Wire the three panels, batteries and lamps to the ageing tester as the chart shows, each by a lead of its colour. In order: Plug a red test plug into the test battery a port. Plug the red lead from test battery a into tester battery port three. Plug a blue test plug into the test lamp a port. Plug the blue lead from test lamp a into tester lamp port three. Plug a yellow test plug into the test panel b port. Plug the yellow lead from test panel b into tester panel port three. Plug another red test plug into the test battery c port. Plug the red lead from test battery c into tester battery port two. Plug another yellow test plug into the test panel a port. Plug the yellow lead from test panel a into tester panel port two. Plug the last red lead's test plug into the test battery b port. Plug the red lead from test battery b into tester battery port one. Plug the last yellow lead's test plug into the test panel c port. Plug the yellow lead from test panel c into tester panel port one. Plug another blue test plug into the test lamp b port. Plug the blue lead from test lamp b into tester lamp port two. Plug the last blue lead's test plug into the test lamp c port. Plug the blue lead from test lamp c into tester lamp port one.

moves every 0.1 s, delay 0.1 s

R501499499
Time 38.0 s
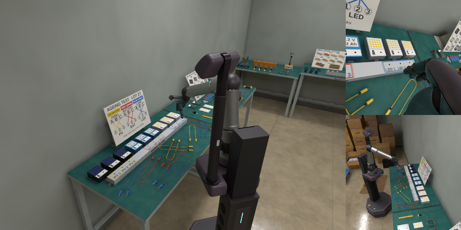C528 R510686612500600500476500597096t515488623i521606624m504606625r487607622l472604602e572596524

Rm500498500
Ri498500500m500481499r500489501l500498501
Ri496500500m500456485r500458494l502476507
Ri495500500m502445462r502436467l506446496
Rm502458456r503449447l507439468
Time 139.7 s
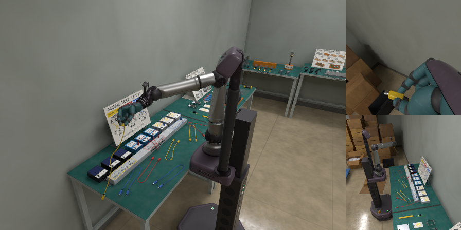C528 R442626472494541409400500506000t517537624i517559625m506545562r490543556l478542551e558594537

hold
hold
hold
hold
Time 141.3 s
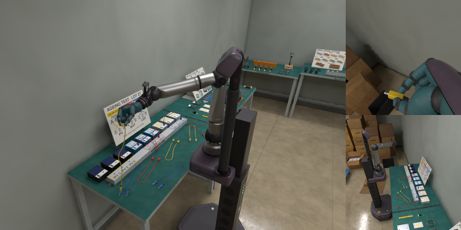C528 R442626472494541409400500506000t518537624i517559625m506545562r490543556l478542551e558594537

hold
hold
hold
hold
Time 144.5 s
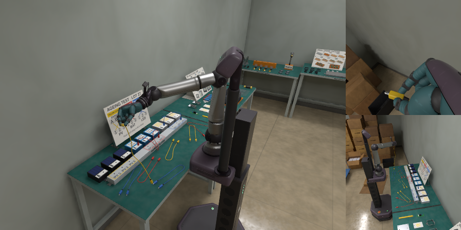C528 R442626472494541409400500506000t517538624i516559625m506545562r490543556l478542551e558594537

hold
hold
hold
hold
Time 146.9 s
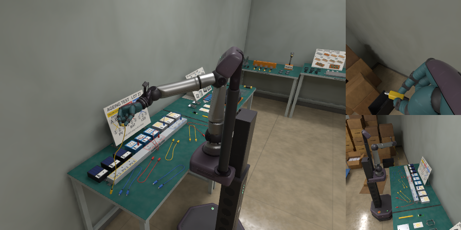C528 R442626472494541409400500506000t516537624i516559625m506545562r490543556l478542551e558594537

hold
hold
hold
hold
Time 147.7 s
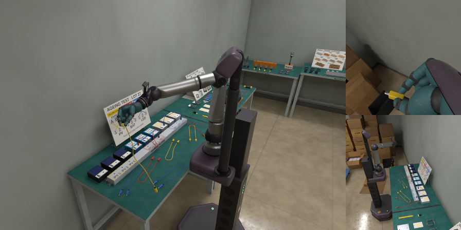C528 R442626472494541409400500506000t516537624i516559625m506545562r490543556l478542551e558594537

hold
hold
hold
hold
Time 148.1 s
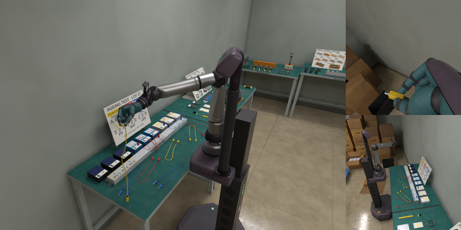C528 R442626472494541409400500506000t516537624i516559625m506545562r490543556l478542551e558594537

hold
hold
hold
hold
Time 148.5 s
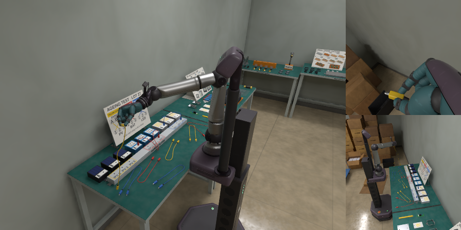C528 R442626472494541409400500506000t516537624i516559625m506545562r490543556l478542551e558594537

hold
hold
hold
hold
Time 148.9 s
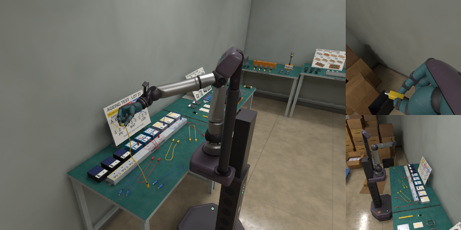C528 R442626472494541409400500506000t516537624i516559625m506545562r490543556l478542551e558594537

hold
hold
hold
hold
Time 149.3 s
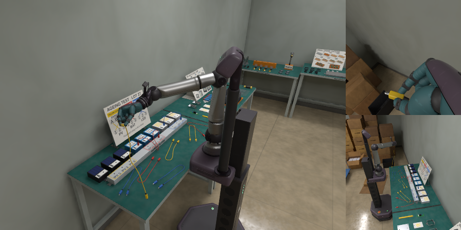C528 R442626472494541409400500506000t516537624i516559625m506545562r490543556l478542551e558594537

hold
hold
hold
hold
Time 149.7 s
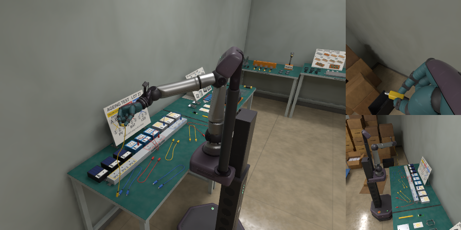C528 R442626472494541409400500506000t516537624i516559625m506545562r490543556l478542551e558594537

hold
hold
hold
hold
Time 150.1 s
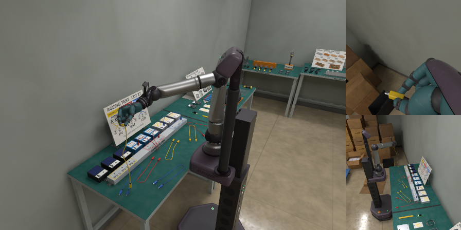C528 R442626472494541409400500506000t516537624i516559625m506545562r490543556l478542551e558594537

hold
hold
hold
hold
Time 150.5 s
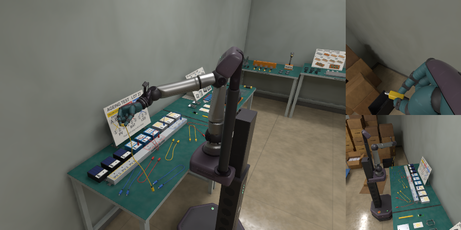C528 R442626472494541409400500506000t516537624i516559625m506545562r490543556l478542551e558594537

hold
hold
hold
hold
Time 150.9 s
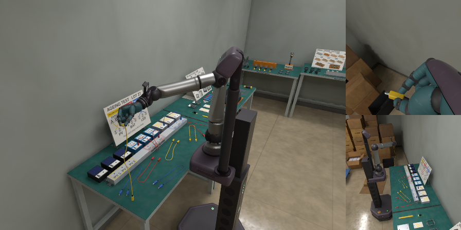C528 R442626472494541409400500506000t516537624i516559625m506545562r490543556l478542551e558594537

hold
hold
hold
hold
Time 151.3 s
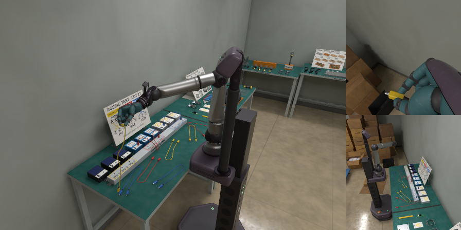C528 R442626472494541409400500506000t516537624i516559625m506545562r490543556l478542551e558594537

hold
hold
hold
hold
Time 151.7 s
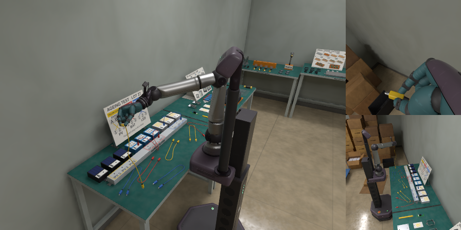C528 R442626472494541409400500506000t516537624i516559625m506545562r490543556l478542551e558594537

hold
hold
hold
hold
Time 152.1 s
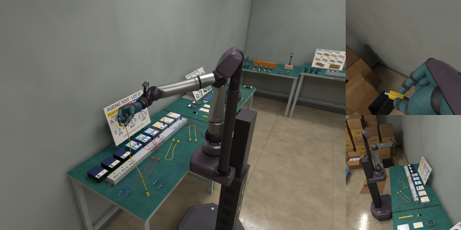C528 R442626472494541409400500506000t516537624i516559625m506545562r490543556l478542551e558594537

hold
hold
hold
hold
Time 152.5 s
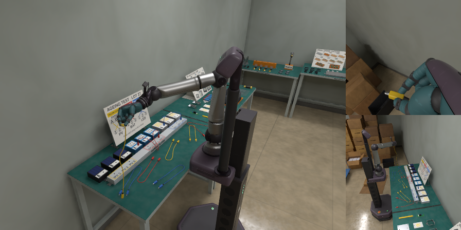C528 R442626472494541409400500506000t516537624i516559625m506545562r490543556l478542551e558594537

Rt500515494
hold
hold
hold
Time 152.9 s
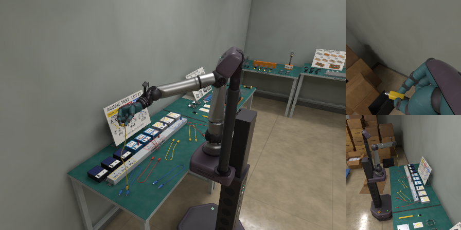C528 R442626472494541409400500506000t516538624i516559625m506545562r490543556l478542551e558594537

hold
hold
hold
hold
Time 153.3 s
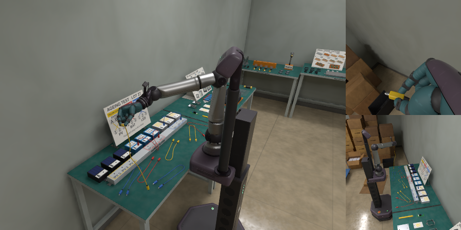C528 R442626472494541409400500506000t516538624i516559625m506545562r490543556l478542551e558594537

hold
hold
hold
hold
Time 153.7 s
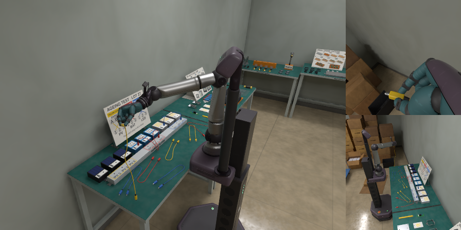C528 R442626472494541409400500506000t516538624i516559625m506545562r490543556l478542551e558594537

hold
Rt502514495
hold
hold
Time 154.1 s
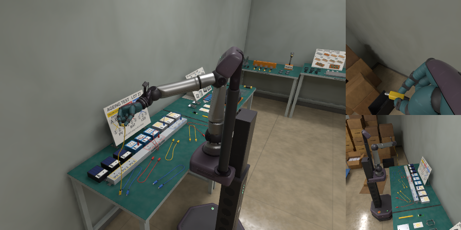C528 R442626472494541409400500506000t516538624i516559625m506545562r490543556l478542551e558594537

hold
hold
hold
hold
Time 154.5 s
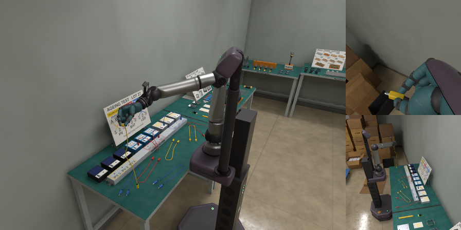C528 R442626472494541409400500506000t516538624i516559625m506545562r490543556l478542551e558594537

hold
hold
hold
hold
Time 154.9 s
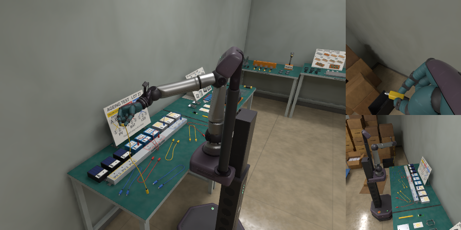C528 R442626472494541409400500506000t516538624i516559625m506545562r490543556l478542551e558594537

hold
hold
hold
R505501505504500495500i502487496
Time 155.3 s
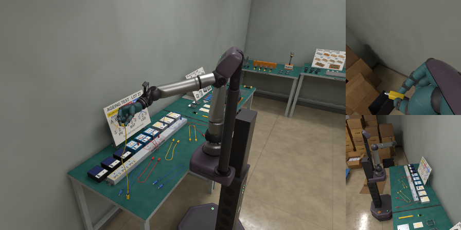C528 R442626472494541409400500506000t516538624i516559625m506545562r490543556l478542551e558594537

R509504510509500490500t501512496i502489497
R516510519518500481500t501511496i502490497
R522518528525500472500t501509497i502490497
R524529539532501465500t501510496i502489496m500500501
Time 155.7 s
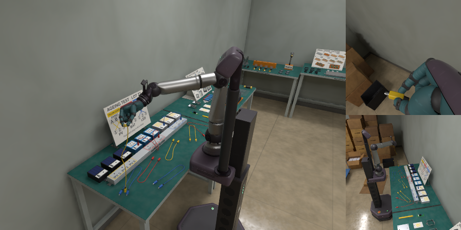C528 R444628474498549413401508506000t516538624i516560626m506545562r490543556l478542551e560594535

R523540549537502460500t501511496i501487496
R514552549539503458500t501513495i501486495
R501561544539504459500t502515495i502485495
R490571535535505468500t502516494i503483494
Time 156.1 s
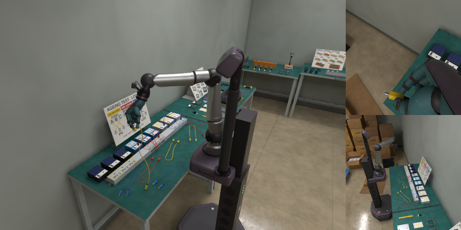C528 R452640489523574437411542517000t516538624i516560626m506545563r490543556l478542551e551595544

R484577526529505480500
R484579520521505495500
R484578519515505507500i503484494
R481575525512504513500
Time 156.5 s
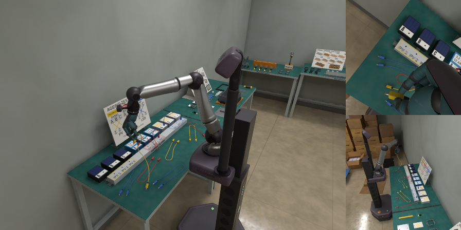C528 R446667500540585465426552541000t516538624i516559626m506545563r490543556l478542551e529602549

R476570532513504514500
R469563540515505510500
R464555545517506506500
R460549550519506502500e454526499
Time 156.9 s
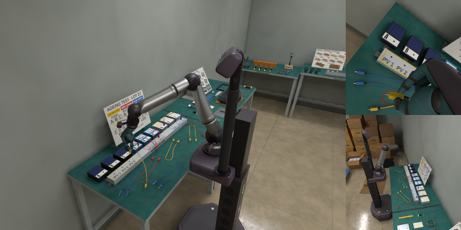C528 R436690511526594476422535552000t516538624i517559626m506545563r490543556l478542551e524603548

R456544553521507498500e447533497
R455543554523507495500e441541493
R454544553525508492500e437549487
R456548550527509490500
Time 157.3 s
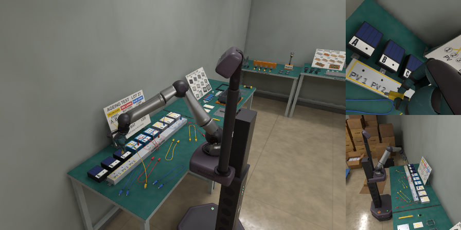C528 R421705529526596496427522565000t516538624i517559626m506545563r490543556l478542551e508613547

R458554547530509488500
R464558539529508488500
R472560530526506489500
R482551520518504493500
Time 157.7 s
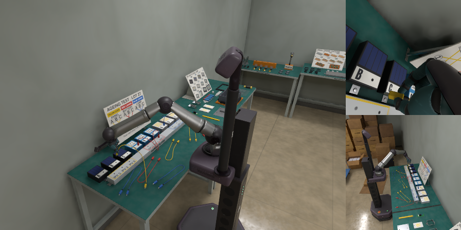C528 R406722544538590523437507577000t517538624i517559626m506545563r490543556l478542551e487634538

R490539513
R496523507t502514495i502485495
Rt501510497i500490497
Rt501507498i500493498
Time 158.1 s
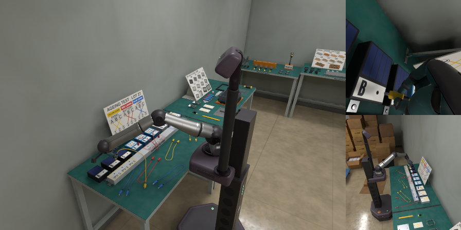C528 R402734549543584532439500579000t517538624i517560626m506545563r490543556l478542551e478651532

Rr500499501l501500501
Rm500500501
hold
hold
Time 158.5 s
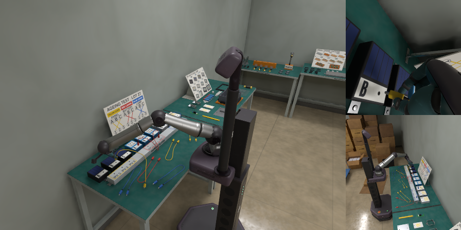C528 R402734549542584533439500579000t517538624i516560626m506545563r490543557l478542551e478652532

hold
hold
R502499501
hold
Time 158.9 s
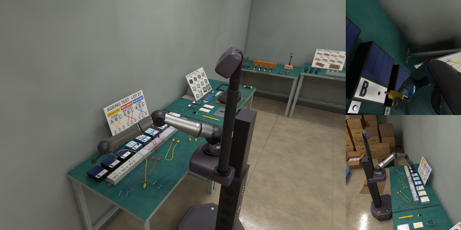C528 R402734549542584533439500579000t517537624i516560626m506545564r490542557l479542552e478652532

hold
hold
hold
hold
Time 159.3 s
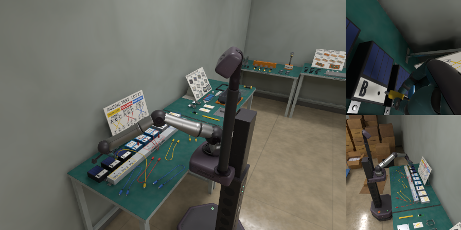C528 R402734549542584533439500579000t517537624i516560626m506545564r490542557l479542552e478652532

hold
R501504498502500497500
R501509497504500494500t500507498m500500501
R501511498504500494500
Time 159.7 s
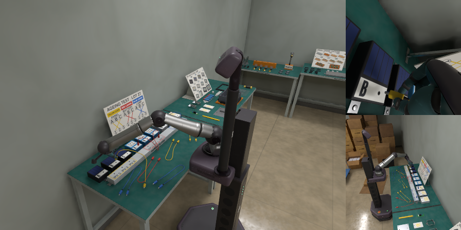C528 R402735549543584533439500579000t517537624i516560626m506545564r490542557l479542552e478652532

R502509501
R504507504
R504505505t500506498r500500501l500499501
R502503502500500503500m500500501
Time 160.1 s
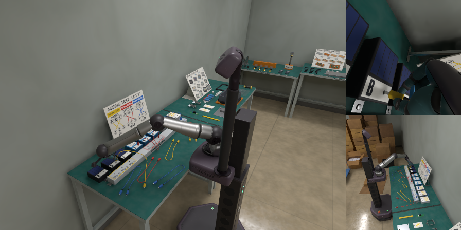C528 R403738549547581536439500579000t517537624i516560626m506545564r490542557l479542552e476658529

R500501498499500506500t500506498
R499499495498500508500
R498498494498499509500e504489505
R498499494498499510500e503489504
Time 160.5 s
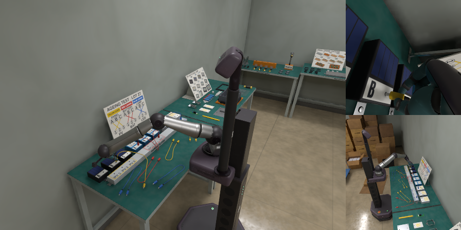C528 R402739549542584535439498579000t516537624i516560626m507545565r490542558l478541553e477656530

R498499494498499509500
R499499495498500507500
hold
hold
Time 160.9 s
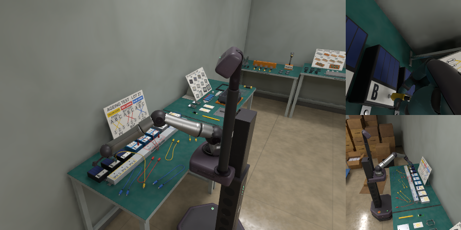C528 R401739547534588533439494579000t516537624i516560626m507545565r490542558l478541553e478652531

hold
hold
hold
R501500501t502510497i502489496
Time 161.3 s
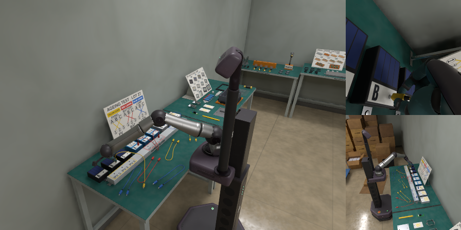C528 R401739546533588533439494579000t516537624i516560626m507545565r490542558l478541553e478651531

R501500502t502515495i502485494m500500499
Rr500500499l500501499
R501500502m500500498
R502502501r500501498
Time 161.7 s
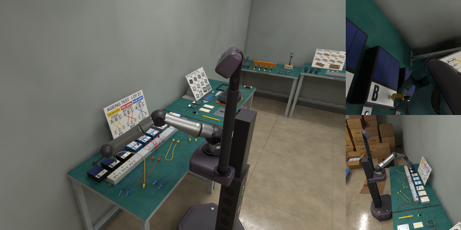C528 R401739547533588533439494579000t516537624i516559625m507545564r490542557l478541552e478651531

R503505500t502518493i503482494
R504508500t503521491i504479492
R504510499t504524490i505476490
R504511499t504526488i505473487l500500499
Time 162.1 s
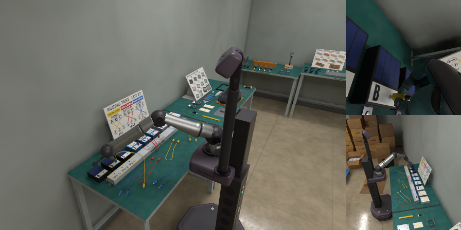C528 R401740547533588533439494579000t516539624i517560626m507545563r490543556l478542551e478652531

R505512498t505528487i505469485
R505513499t506529486i507468484
R505513499i506469484
hold
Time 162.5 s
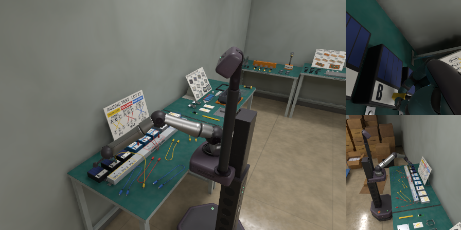C528 R401741547533588533439493579000t515539623i516559626m507545563r490543556l478542551e478652531

R505510499
Rt504529486i506468484
hold
hold
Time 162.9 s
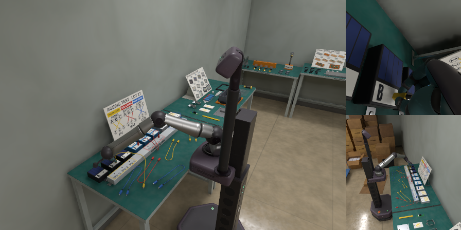C528 R401742547532589533439493579000t515540623i516560626m507545563r490543556l478542551e478653531

R503502500
R501497500
R501495501
R501495500t503522490i504475489
